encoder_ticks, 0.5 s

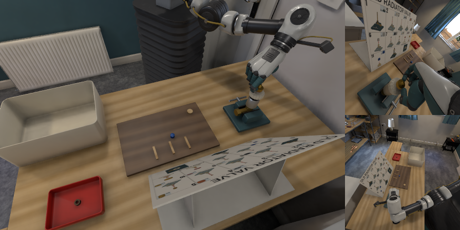R joints 64 -5 42 -42 -109 94, 618 -294 152, -1 -3 -100, -19 -98 4, 7, tips 9 31 107, 19 61 108, 6 45 63, -10 43 56, -22 42 51. Torso joints 301. Base. Camera 696 -821 584, -41 46 -79, 76 66 -1
2777,1994,2523,1566,813,3114,7,9,31,107,19,61,108,6,45,63,-10,43,56,-22,42,51,301,0,0,2048

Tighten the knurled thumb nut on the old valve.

2793,1995,2492,1573,817,3133,9,9,28,107,19,63,108,6,44,63,-11,43,56,-21,41,52,301,0,0,2048
